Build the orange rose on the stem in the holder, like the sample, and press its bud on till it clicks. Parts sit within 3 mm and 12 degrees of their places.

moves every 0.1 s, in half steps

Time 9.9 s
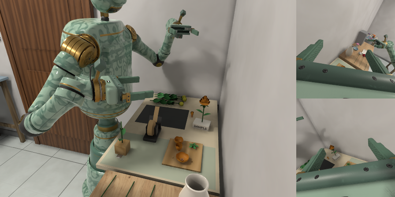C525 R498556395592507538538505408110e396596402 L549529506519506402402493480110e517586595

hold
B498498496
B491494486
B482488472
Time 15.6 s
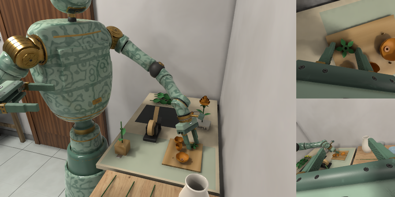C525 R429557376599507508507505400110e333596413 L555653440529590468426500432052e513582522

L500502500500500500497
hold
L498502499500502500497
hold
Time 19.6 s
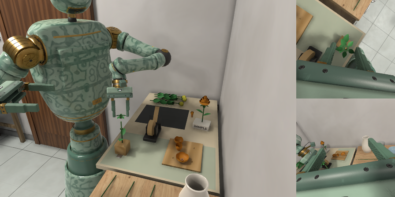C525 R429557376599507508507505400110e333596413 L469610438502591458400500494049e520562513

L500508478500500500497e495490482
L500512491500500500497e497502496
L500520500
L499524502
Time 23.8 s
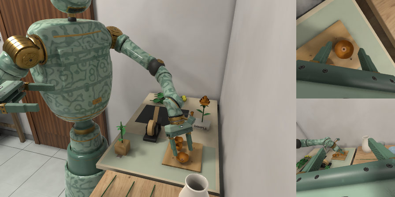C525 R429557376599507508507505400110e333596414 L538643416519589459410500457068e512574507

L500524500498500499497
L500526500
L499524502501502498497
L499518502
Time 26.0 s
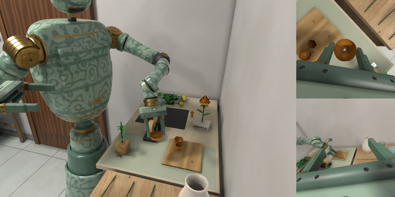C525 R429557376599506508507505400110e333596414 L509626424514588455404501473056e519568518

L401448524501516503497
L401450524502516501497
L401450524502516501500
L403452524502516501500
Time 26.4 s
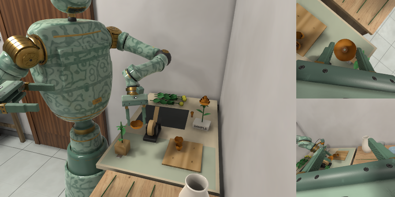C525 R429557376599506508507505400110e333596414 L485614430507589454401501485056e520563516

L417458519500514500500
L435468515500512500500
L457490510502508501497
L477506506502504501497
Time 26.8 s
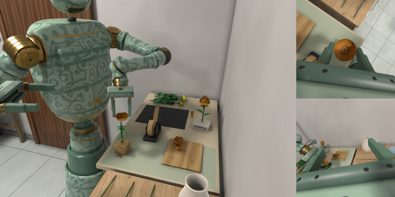C525 R429557376599506508507505400110e333596414 L471608434504589454400501494056e519560511

L489508504499502502497
L495502502499500502497
L500500500500500500497
hold
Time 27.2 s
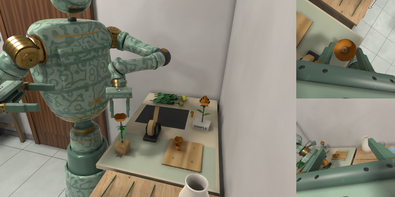C525 R429557376599507508507505400110e333596414 L469609434503589454400500494056e519561510

L500500500500500500497
L502500501500500500497
L503500499500500500497
L503500499500500500497
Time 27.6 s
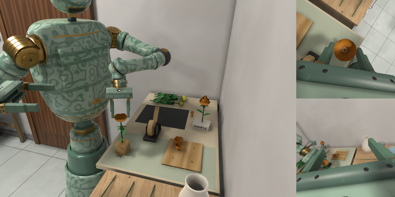C525 R429557376599507508507505400110e333596414 L470609434503589454400500494056e519561511

L500500500500500500497
L499500502500500500497
L499500502500500500497
L500500500500500500497
L500498500500500500497
L498502499500500500497
L497508501500500500497
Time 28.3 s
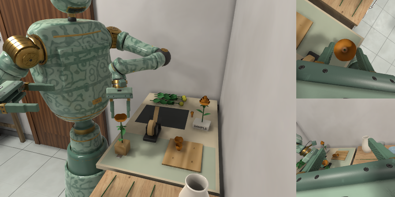C525 R429557376599507508507505400110e333596414 L470609434503589454400500495056e519561511

L497516501500500500497
L500522500500500500497
L500524500500500500497
L499524502500500500497
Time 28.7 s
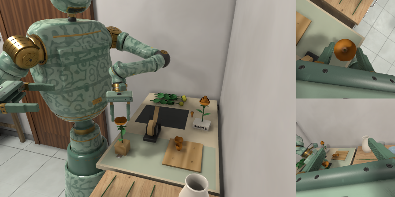C525 R429557376599507508507505400110e333596414 L470614434503589454400500495056e518564511

L499518502500500500497
L500508500500500500497
L500504500500500500511
hold
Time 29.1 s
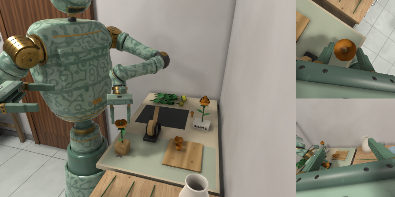C525 R429557376599507508507505400110e333596414 L470616434503589454400500494067e518565511

hold
hold
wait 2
L500478500
L508460502500498500489
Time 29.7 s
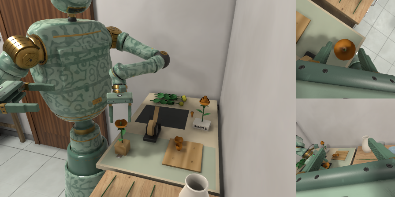C525 R429557376599507508507505400110e333596414 L470613434503589454400500494063e518565511

L537462507500494500500
L571476515500488500500
L591498518500482500500
L596522518502480501500
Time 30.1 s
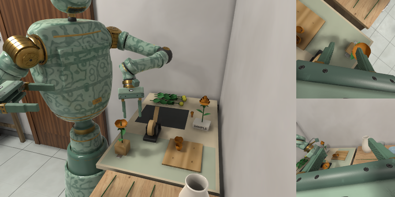C525 R429557376599507508507505400110e333596414 L483610436507589455401500486056e522561519

L597538517502480501500
L594546518502480501500
L593550519500480500500
L593550519501480498500
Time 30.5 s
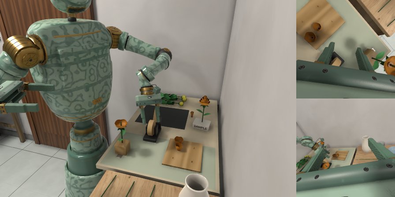C525 R429557376599507508507505400110e333596414 L504620440512590457404499471056e523564531

L594550518503480499500
L592550517502480501500
L591550518500482500500
L590548520500482500500
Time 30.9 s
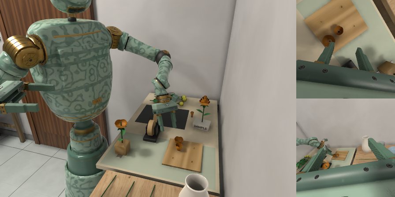C525 R429557376599507508507505400110e333596414 L524631443518590461409499458056e522568536

L577542516501482498500
L559536511501486498500
L535532506500492500500
L517528502
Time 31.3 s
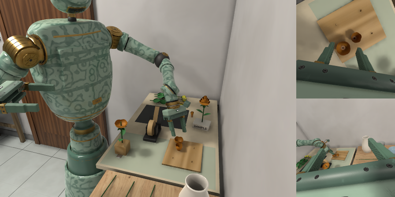C525 R429557376599507508507505400110e333596414 L538640446521591463414499449056e520571536

L506518501
hold
hold
hold
hold
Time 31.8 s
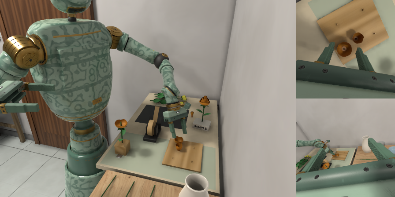C525 R429557376599507508507505400110e333596414 L539642446521591463414500449056e520573536

L500510500
L498522499501500498497
L497526501
L497522501500500500497
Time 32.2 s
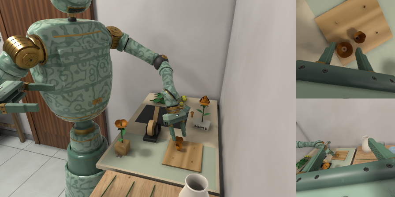C525 R429557376599507508507505400110e333596414 L538646446522591464414500449050e519574535

L500514500
L500508500498500499497
hold
L499500502500500500497
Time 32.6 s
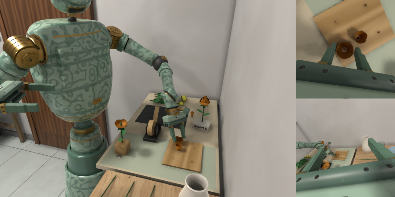C525 R429557376599507508507505400110e333596414 L538648446522590463414500449045e518576535

hold
L500500500500500500497
hold
L500500500500500500497
L500496500500500500497
L500482500500500500497e510486503
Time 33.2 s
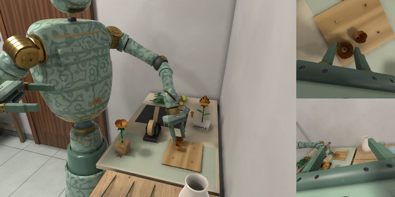C525 R429557376599507508507505400110e333596414 L538648446522590463414500449044e518576535

L496464500500500500497
L481448497500504500497
L462440492500508500497
L438440489500512500497
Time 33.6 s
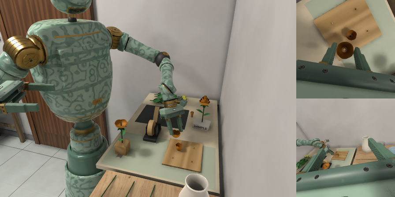C525 R429557376599507508507505400110e333596413 L533636445521590462412500452044e521570536

L420442485500516500497
L415444482502518501497
L413444481502518501497
L412444483500520500497
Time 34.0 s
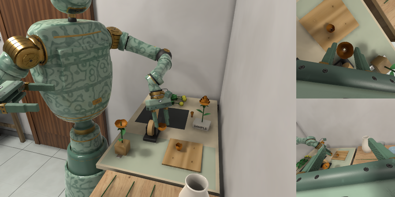C525 R429557376599507508507505400110e333596413 L514624442516590460407501464044e523566534

L412444483500520500497
L412444483502518501497
L413444481502518501497
L413444481499520502497
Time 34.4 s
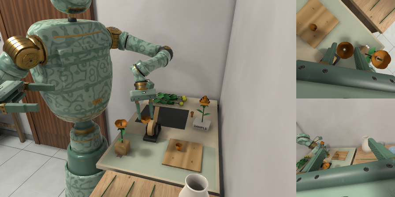C525 R429557376599507508507505400110e333596413 L495612438510590459403501478044e524560526

L412448483499520502497
L411462485502518501497
L414476484500516500497
L427490486500514500497
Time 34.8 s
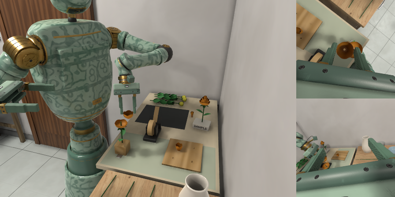C525 R429557376600507508507505400110e333596413 L476604435505590457400501490044e522557514

L443500489500510500497
L465512494500506500500
L483518498499502502497
L494512499499500502497
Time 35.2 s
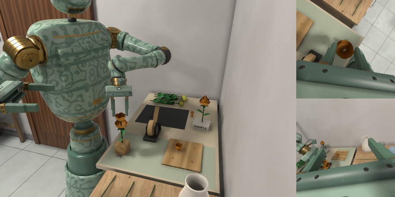C525 R429557376599507508507505400110e333596413 L469607434503590457400500494044e519558508

L499504502500500500497
hold
hold
L500508500
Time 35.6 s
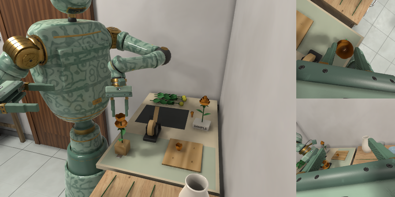C525 R429557376599507508507505400110e333596413 L469607434503590457400500494044e519559508

L500520500
L500528500
L500528500500500500497
L500518500500500500497
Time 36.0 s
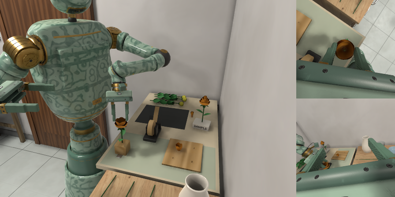C525 R429557376599507508507505400110e333596413 L470613433503591458400500494044e518562509

L499508502500500500511
hold
hold
hold
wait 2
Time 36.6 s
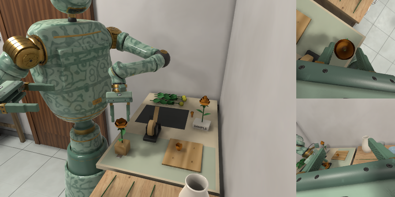C525 R429557376599507508507505400110e333596413 L469614434503591458400500494055e518563509

L502482501
L509464500500500500489
L539466502500494500500
L572482500500490500500
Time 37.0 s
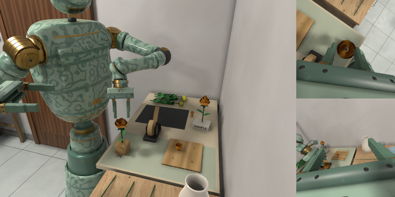C525 R428557375600506508507505400110e333596413 L473608434504591458400501492044e520559511

L589506500500486500500
L596526501499484502500
L593542501498484499500
L591548501498486499500
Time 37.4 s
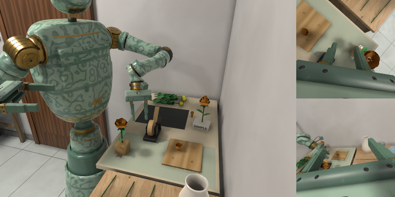C525 R429557376599507508507505400110e333596413 L493613433508590458402500481044e522561521

L590550502498486499500
L590550502498484499500
L590550502500484500500
L589550502500484500500
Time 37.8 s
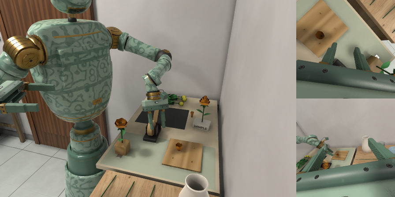C525 R429557376599507508507505400110e333596413 L511623434512590459404500472044e522566526

L589550500498484499500
L587548501498486499500
L573542501499488497500
L556536499499488497500
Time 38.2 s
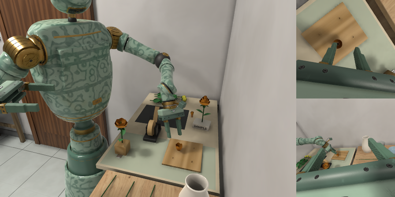C525 R429557376599507508507505400110e333596413 L532635434517590460408500461044e520570526

L532534498
L516530499
L504518500
hold
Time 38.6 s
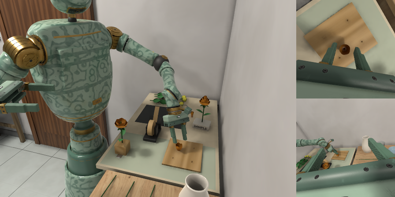C525 R429557376599507508507505400110e333596413 L537641434518590460409500458044e518573525

hold
hold
hold
L500508500
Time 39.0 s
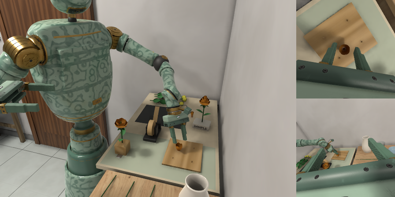C525 R429557376599507508507505400110e333596413 L537641433519590460409500458044e518573525

L497518501500500500497
L497522501
L499522502500500500497
L500514500
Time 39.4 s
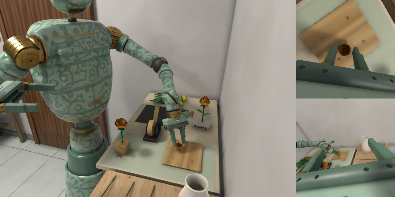C525 R429557376599507508507505400110e333596413 L537646433518590460409500458038e517575524

L500508500500500500497
hold
L499500502500500500497
hold
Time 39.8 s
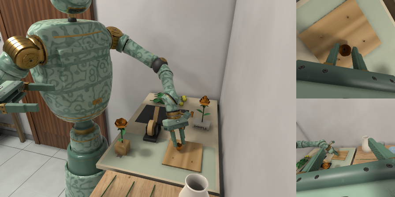C525 R429557376599507508507505400110e333596413 L537647434518590460409500458033e517576524

L500500500500500500497
hold
L498498499500500500497
L498496499500500500497
L500480500500500500497
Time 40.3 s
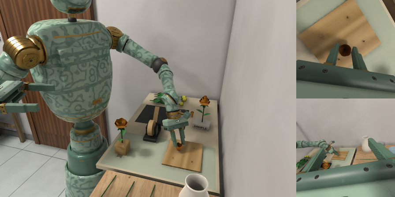C525 R429557376599507508507505400110e333596413 L536646433518590461409500458033e517576524

L497460501500500500497
L479440501500504500497
L457428501499508502497
L437424500499510502497
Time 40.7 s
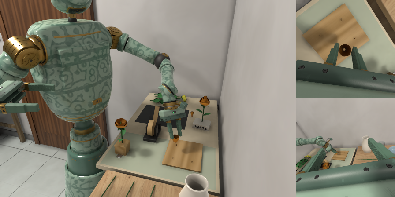C525 R429557376599507508507505400110e333596413 L530632433517590459408499461033e520570527

L424426500500514500497e517460506
L420428500500514500497
L420428500502514501497
L420428498502516501497
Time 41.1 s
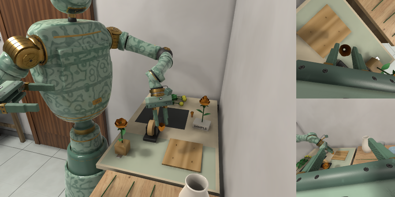C525 R429557376599506508507505400110e333596413 L513617434513590458404500471033e523562527

L419428498500516500497
L415430500500516500497
L411436500502516501497
L404452499501516503500
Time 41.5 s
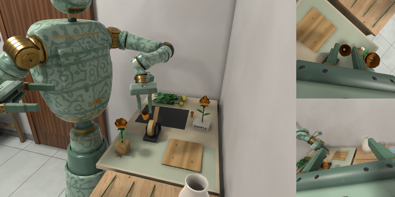C525 R429557376599506508507505400110e333596413 L495602434508590457402500483033e524555522

L401470498499514502500
L403488499500514500500
L409502499500512500500
L430510501500510500500
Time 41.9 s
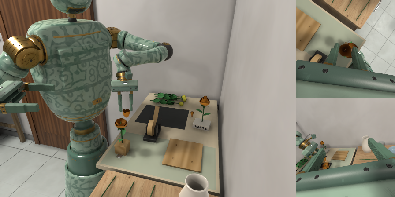C525 R429557376599507508507505400110e333596413 L476601434504590456400500491033e522554512

L455514500500506500500
L476520499
L488522501
L497514501499502502500
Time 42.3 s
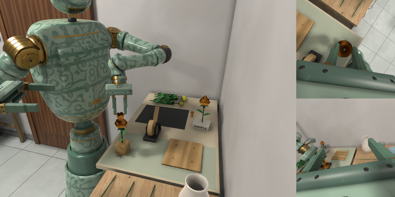C525 R429557376599507508507505400110e333596413 L469605433503590456400500494033e520556508

hold
L499500502500500500500
L499498502
L500498500
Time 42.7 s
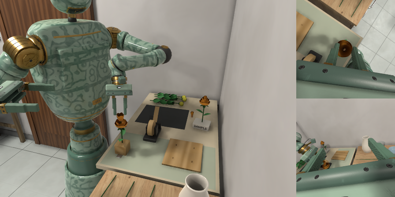C525 R429557376599507508507505400110e333596413 L469605434502590456400500494033e520557509

hold
hold
L500508500
L500516500
L500522500
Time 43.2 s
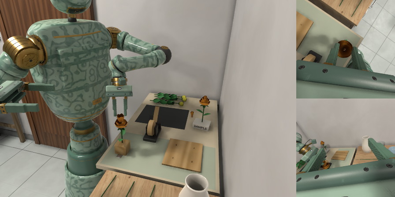C525 R429557376599507508507505400110e333596413 L470607433502590456400500494033e519558509

L500524500
L500518500
L499508502500500500511
hold
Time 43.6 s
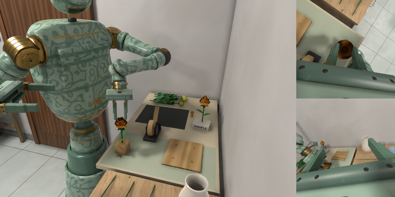C525 R429557376599507508507505400110e333596413 L470611433502590456400500494033e519560509

hold
hold
hold
hold
L504480502
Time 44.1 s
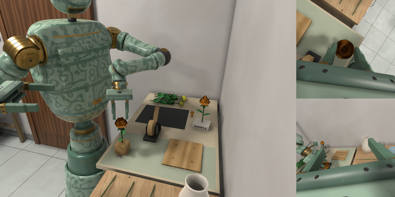C525 R429557376599507508507505400110e333596413 L470610434502590456400500494044e519560510

L508466506500498500497
L520476519500494500500
L538494532500488500500
L559510547502482501500
